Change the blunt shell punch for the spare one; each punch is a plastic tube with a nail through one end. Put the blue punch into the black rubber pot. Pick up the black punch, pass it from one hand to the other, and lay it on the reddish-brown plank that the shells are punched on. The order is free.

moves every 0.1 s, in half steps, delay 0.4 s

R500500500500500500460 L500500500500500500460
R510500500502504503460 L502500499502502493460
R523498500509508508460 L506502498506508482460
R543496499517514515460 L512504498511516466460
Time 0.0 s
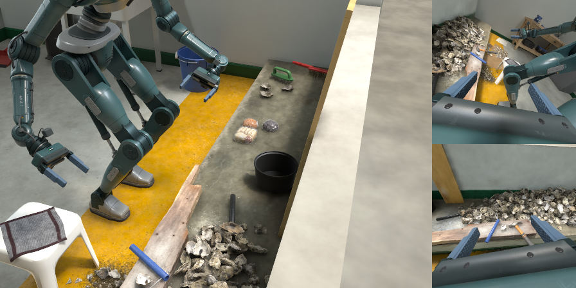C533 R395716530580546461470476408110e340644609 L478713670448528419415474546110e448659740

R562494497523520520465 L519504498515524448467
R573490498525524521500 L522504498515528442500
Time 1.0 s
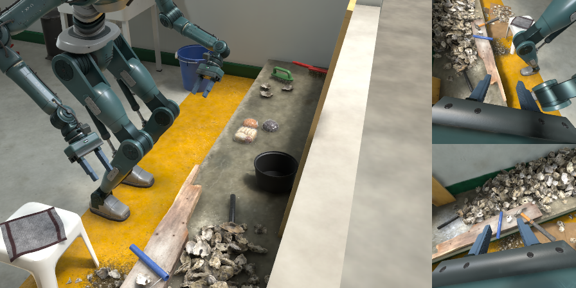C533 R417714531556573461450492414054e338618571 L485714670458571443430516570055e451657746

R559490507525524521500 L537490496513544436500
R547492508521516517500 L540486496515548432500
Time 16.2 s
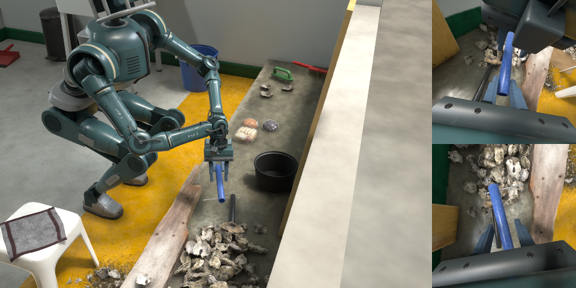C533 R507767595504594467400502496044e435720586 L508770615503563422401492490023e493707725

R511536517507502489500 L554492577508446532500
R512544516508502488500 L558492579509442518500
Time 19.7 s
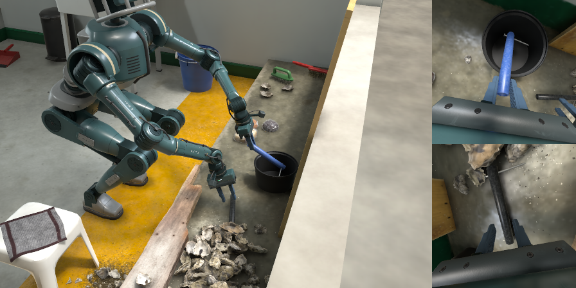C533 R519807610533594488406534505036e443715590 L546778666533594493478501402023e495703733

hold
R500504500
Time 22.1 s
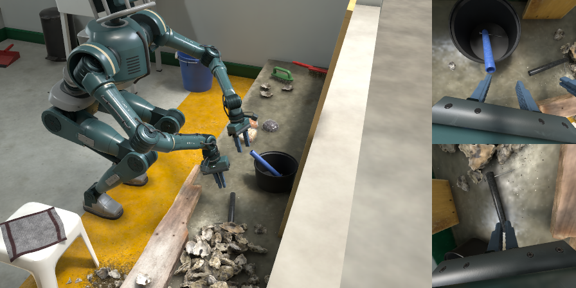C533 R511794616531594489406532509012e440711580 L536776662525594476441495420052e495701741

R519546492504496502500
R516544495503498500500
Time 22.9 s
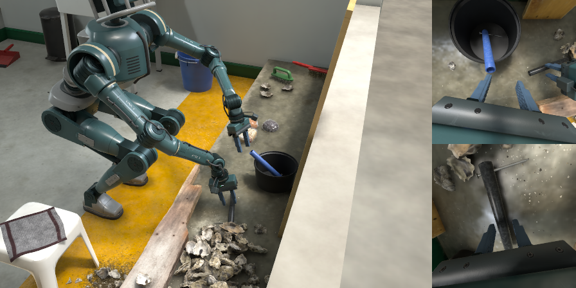C533 R520813612529596498405529507037e444716595 L536776662525594476441495420052e495701741

R500500500500500500463
hold
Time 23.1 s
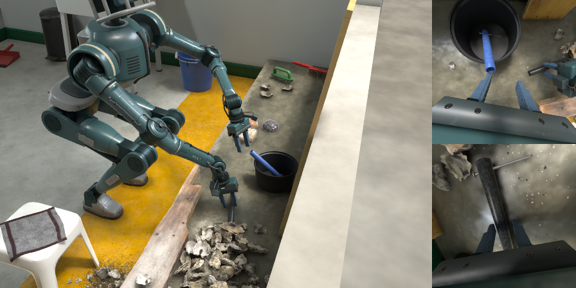C533 R521816612529596498405529507037e445717601 L536776662525594476441495420052e495701741

hold
hold
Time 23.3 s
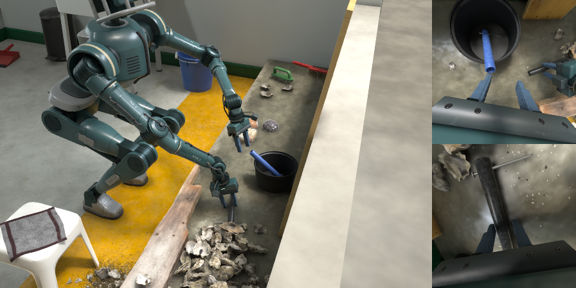C533 R521816612529596498405529507037e446717603 L536776662525594476441495420052e495701741

hold
hold
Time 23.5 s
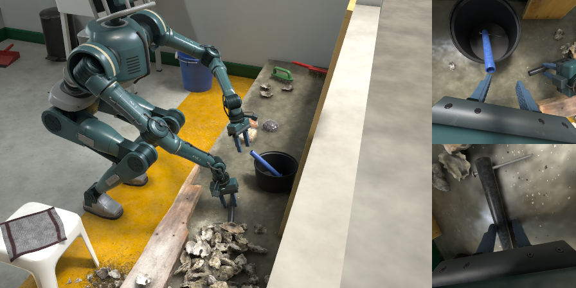C533 R521816612529596498405529507030e446717603 L536776662525594476441495420052e495701741

hold
hold
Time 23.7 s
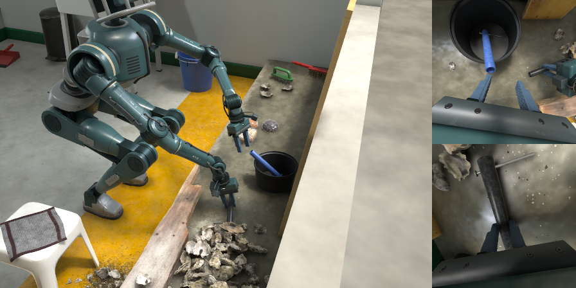C533 R521816612529596498405529507024e446717603 L536776662525594476441495420052e495701741

R497484505 L493500498499508498500
R493466511 L484500492496518498500
R487440518 L471500490493532495500
R477422526e488472418 L463500486491542495500
R462408530500504500500e484468416 L455500485489550493500
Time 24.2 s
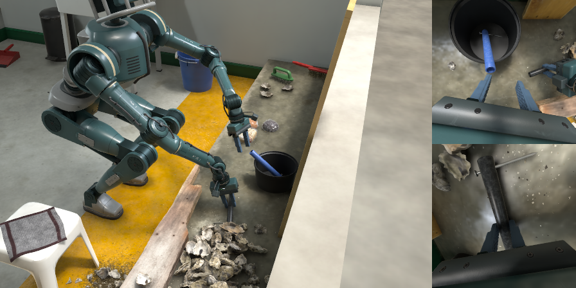C533 R521816612529596498405529507023e446717603 L536776662525594476441495420052e495701741

R448406531500508500500e480470424 L451500483489554493500
R441412529501510502500 L445500482488556494500
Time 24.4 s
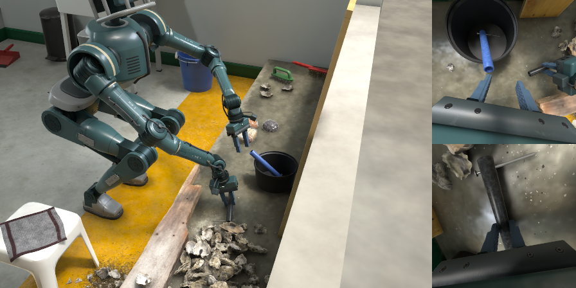C533 R520814613529596498405529507023e445717598 L535776661525593474438495422052e495701742

R443422525501510502500 L445498482488556494500
R457444519501508502500 L446500484487556493500
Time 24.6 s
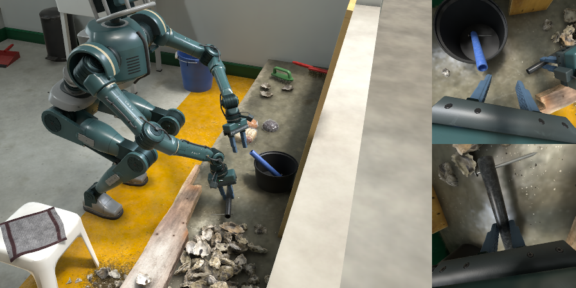C533 R518805616530596498405530507023e443714589 L531776660522592467425494434052e494701744

R472462512500506500500 L446500484488556492500
R487482506 L449500487489554493500
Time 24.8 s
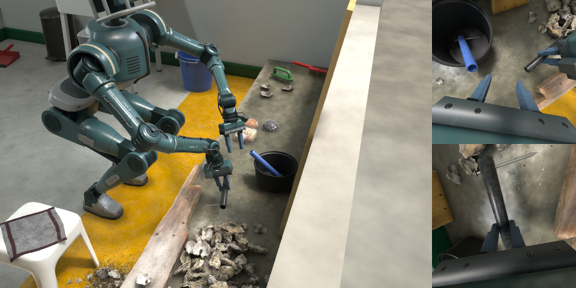C533 R514798618530595497405530508023e441711581 L527776659519590462417494445052e494700747

L454498488491548495500
L467500491492536496500
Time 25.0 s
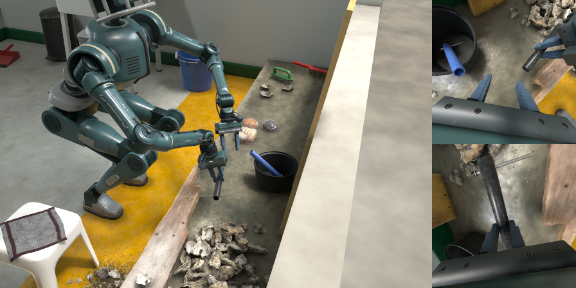C533 R506787622529596496405529513023e438709575 L520776656511588453406495467052e494700748

L477502493495524497500
L488502497496514498500
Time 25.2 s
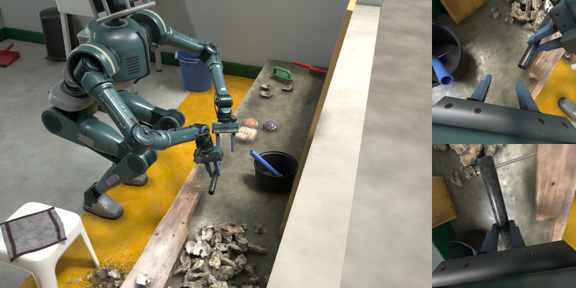C533 R503783623529596496406529515023e437708573 L514776655504585448401497487052e493700750

hold
hold
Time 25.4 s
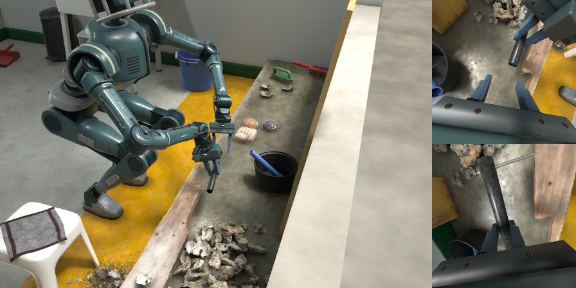C533 R502782623529596495406530515023e437708573 L510776653497583445400499504052e493699750

hold
L500504487
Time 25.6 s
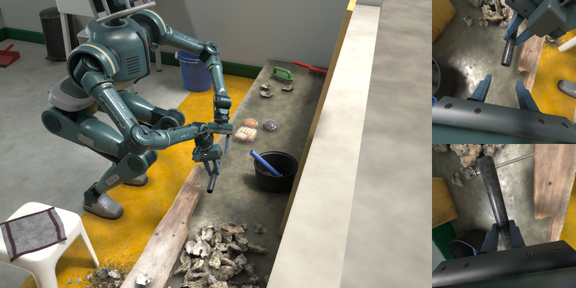C533 R502782623529596495406529515023e437708573 L507776653493582443401501514052e493700750

L500510472
L498514456
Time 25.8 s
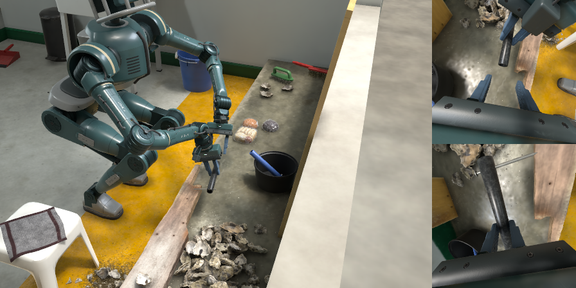C533 R502782623529596495406529515023e437708573 L506776652491581443401501516052e493700750

L497518451
L495516455
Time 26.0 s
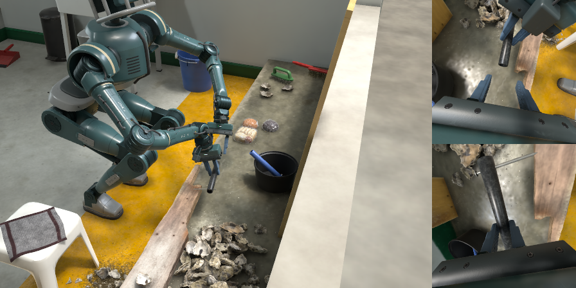C533 R502782623529596495406529515023e437708573 L506776652491582443401501516052e493700750

L496514463500500500460
L496512470502502499460e504504466
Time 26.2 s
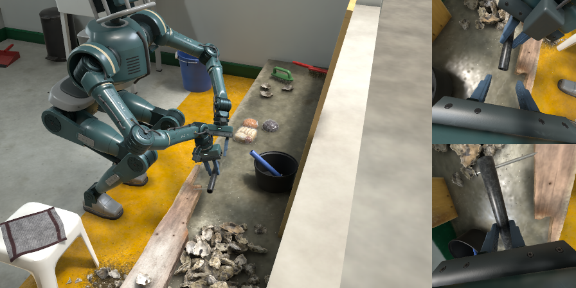C533 R502782623529596495406529515023e437708573 L506777649491582443401501516052e493701747

L496510475502502499460e503502472
L499504486500500500462e502500486
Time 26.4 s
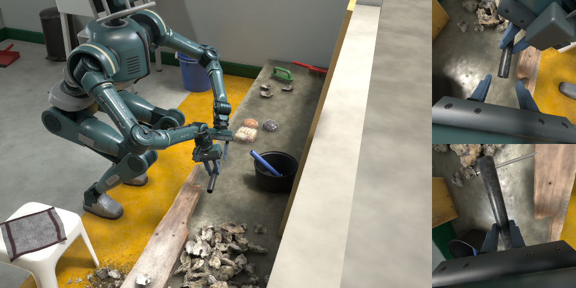C533 R502782623529596495406529515023e437708573 L506778645491581443401501516052e494703742

hold
hold
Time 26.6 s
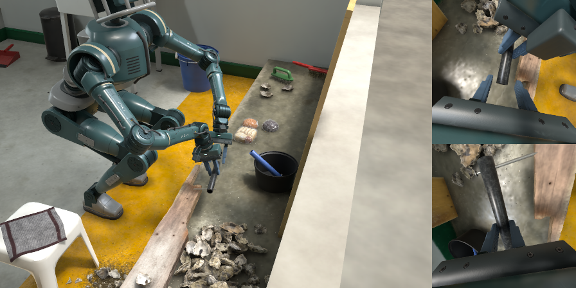C533 R502782623529596495406529515023e437708573 L506780641491582443401501516047e494704738

R502498503
hold
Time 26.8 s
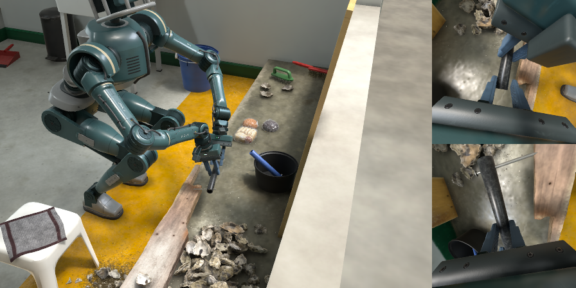C533 R502782623529596495406529515023e437708573 L506781638491582444401501517026e494704735

hold
R502498503500500500527
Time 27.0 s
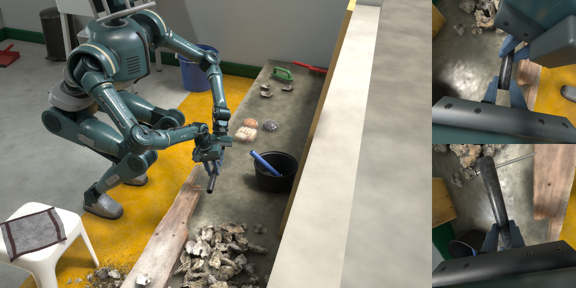C533 R502782623529596495405529515023e437708573 L505781638491582443401501516024e494704734

hold
hold
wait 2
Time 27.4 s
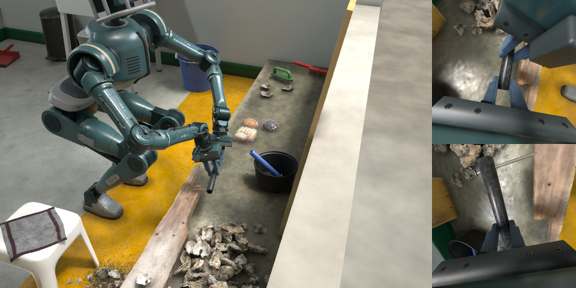C533 R502782623529596495405529515023e437708573 L505781638491582443401501517024e494704734

hold
R496492498
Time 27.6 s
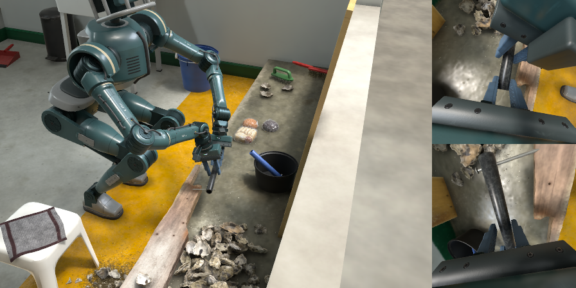C533 R502782623528596495405529515036e437708573 L505781637491582443401501517024e494705734

R491478495
R484458482499500498500 L494504499
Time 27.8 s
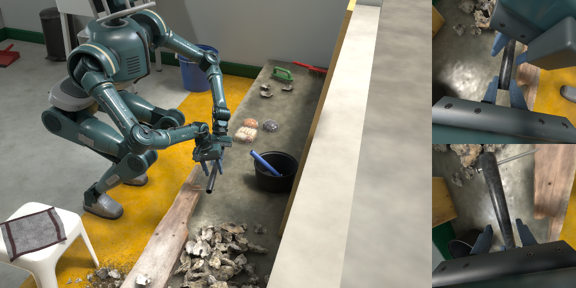C533 R502782623529596495405529515050e437708573 L505781637491582443401501517024e494705734

R472440468497498500500 L483510495
R461432447493496498500 L467518488500502500500
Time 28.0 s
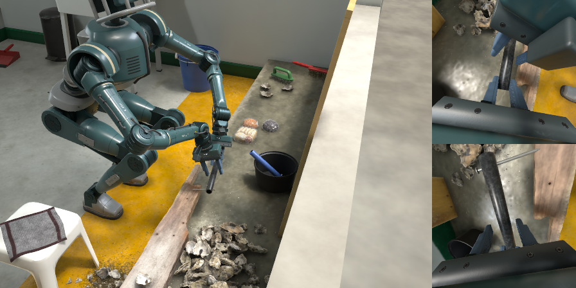C533 R502782623529596495405529515050e437708573 L505781637491582443401501517024e494705734

R453438422488492497500 L448526480
R450452402482488497500 L432536475500504500500
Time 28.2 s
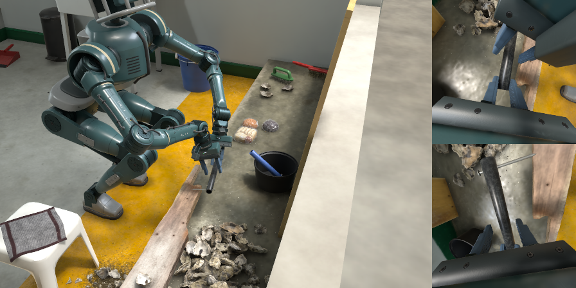C533 R501779623529596495406529515050e437707572 L505781637491582443401501517024e494705734

R453462389478484497500 L421544471500504500500
R457472394478484497500e435452444 L424548471500504500500
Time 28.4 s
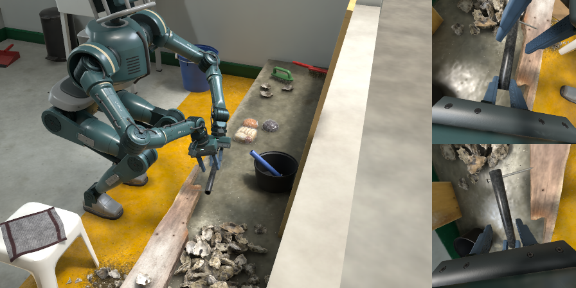C533 R498772619529595494406530514050e435705568 L503783637491582443401501517024e494705734

R464478406480486498500e441454455 L437550476
R470484427483490498500 L451550480
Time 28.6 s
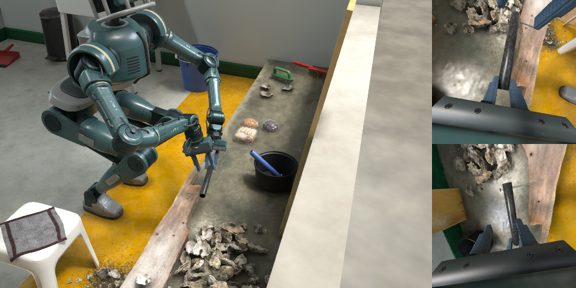C533 R494768613531595492406531511050e430700561 L499785635490582444402500518024e493707732

R480488449489494499500 L465546485
R489494473494496499500 L478534489e493508475
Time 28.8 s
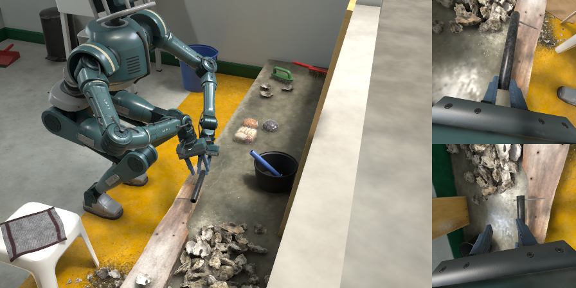C533 R488763599533593485406533501050e422696554 L489791631489582444402500519024e491710729

R496498488 L491516495e517480474
R499500498 L500502500e532460472
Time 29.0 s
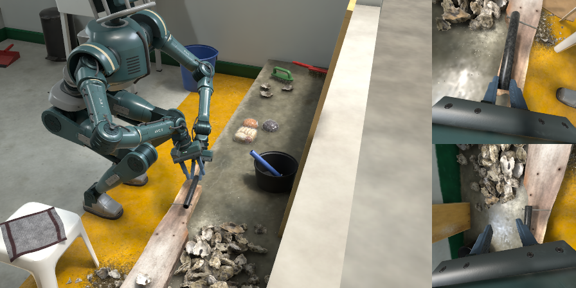C533 R484760590534592480406534494050e416691549 L483796629489582444402500520024e488714726

L501498502e532454469
L502500503e528454465
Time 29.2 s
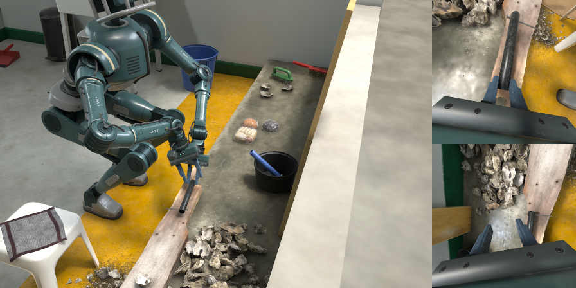C533 R482760586535591478406534492050e412688547 L480800628489582444402500520024e485718724

Le524458463
Le520462464
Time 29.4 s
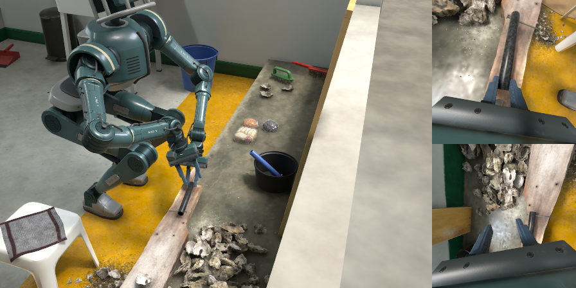C533 R482759584535591478407534491050e411688546 L478802627489582444402500520024e486716721

L500500500e514466466
Le511470468
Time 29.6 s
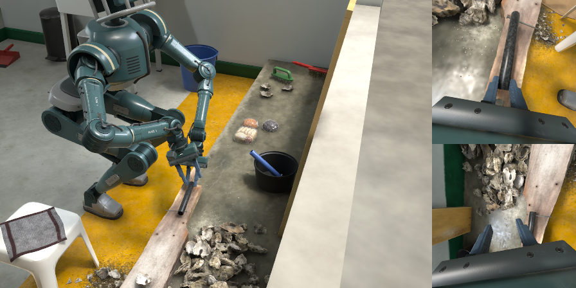C533 R482759585536591478407534491050e411688546 L478802627489582444402500520024e490712718

L503500500e507476474
Le505480478
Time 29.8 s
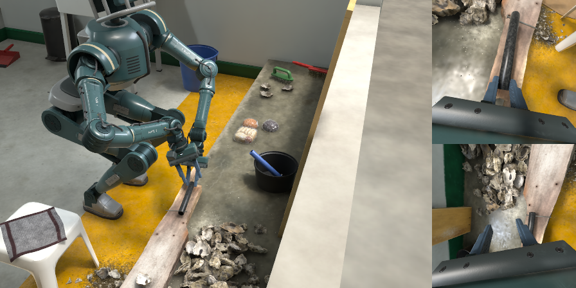C533 R482759585535591478406534491050e411688546 L479802627489582444402500520024e492707714

Le503484482
Le502488483
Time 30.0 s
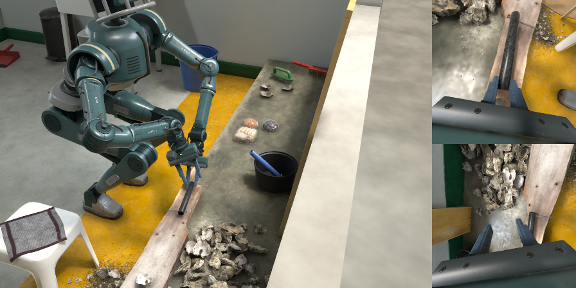C533 R482759585535591478406534491050e411688546 L478802627489582444402500520024e493704710

Le502488486
hold
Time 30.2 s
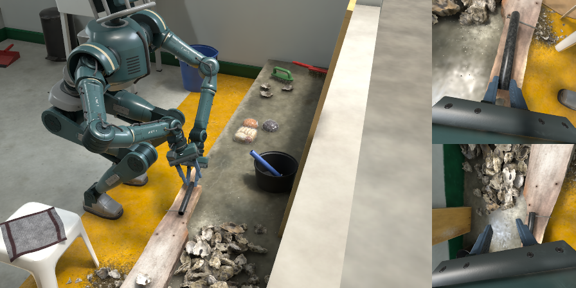C533 R482759585535591478406534491050e411688546 L479802627488582444402500520024e494701707

L500500500e500492490
L499510498e495502491
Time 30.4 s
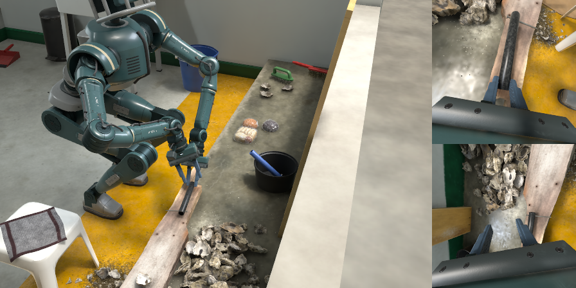C533 R482759585535591478406534491050e411688546 L479802627488582444402500520024e495699705

L498520497e490514490
L496520498e489518496
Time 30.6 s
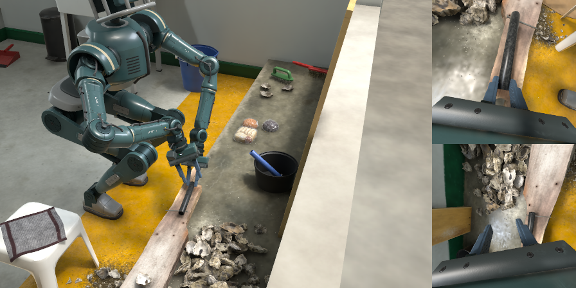C533 R482759585535591478406534491050e411688546 L479802627488582444402500520024e495698704

Le496508501
hold
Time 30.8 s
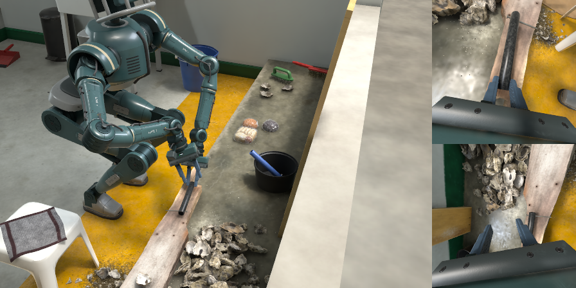C533 R482759585535591478407534491050e411688546 L478802627488582444402500520024e495697703

hold
L500500500500500500519
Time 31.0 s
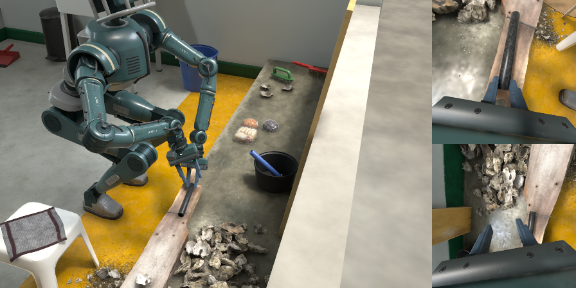C533 R482759585535591478406534491050e411688546 L478805627488582444402500520024e494699702

hold
hold
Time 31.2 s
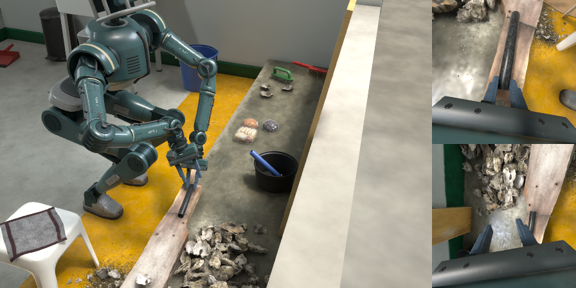C533 R482759585535591478407534491050e411688546 L478805627488582444402500520024e493700701

hold
hold
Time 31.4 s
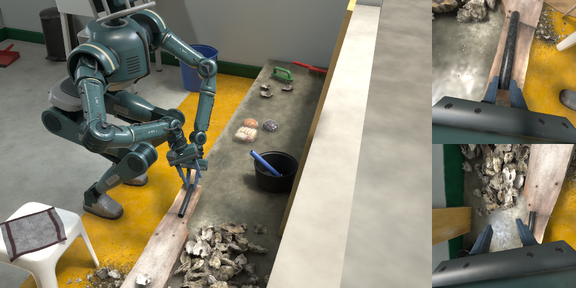C533 R482759585535591478406534491050e411688546 L478805627488582444402500520024e493700702

L504490502
L508474504
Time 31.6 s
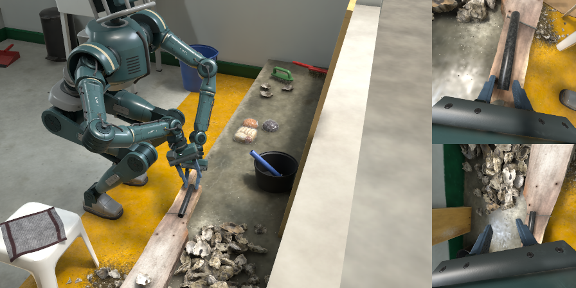C533 R482759585535591478406534491050e411688546 L478805627488582444402500520041e493700702

L519452511
L525434516
L546424525
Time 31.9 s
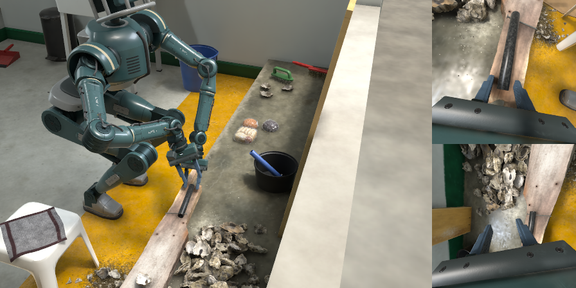C533 R482759585535591478406534491050e411688546 L478805627488582444402500520043e493700702

L559422530
L563430531
